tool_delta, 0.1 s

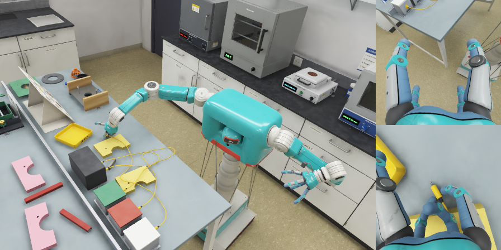R -401 1195 1377, -38 90 22, 81 43 -40, 67, tips 0 -98 105, 15 0 124, 0 -17 79, -16 0 124. L 566 1026 893, -78 62 3, -29 -40 87, 126, tips 0 73 123, 73 0 123, 0 -73 123, -73 0 123. Base. Camera 1214, 5 61 79, 100 -8 0

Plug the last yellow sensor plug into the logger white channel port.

R499507497499500501500i500500499m500500500r501500499 L500500500
